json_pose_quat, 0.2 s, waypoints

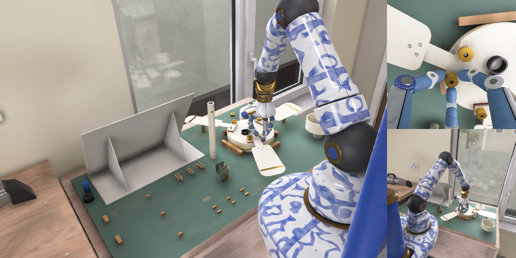R 479 -189 103, 0 0 -100, 82 -58 0, 26, tips 0 -21 146, 18 10 146, -18 10 146. Base. Camera -174 554 733, 72 -47 -52, -58 -81 -8
{"arm": {"position": [0.479, -0.189, 0.103], "rotation": [0.000, -0.888, -0.460, -0.001], "gripper": 0.026, "thumb": [0.000, -0.021, 0.146], "index": [0.018, 0.010, 0.146], "middle": [-0.018, 0.010, 0.146]}, "base": [0.000, 0.000, 0.000]}

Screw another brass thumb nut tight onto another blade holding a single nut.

{"arm": {"position": [0.478, -0.189, 0.103], "rotation": [0.001, -0.750, -0.661, 0.001], "gripper": 0.027, "index": [0.019, 0.011, 0.146]}}
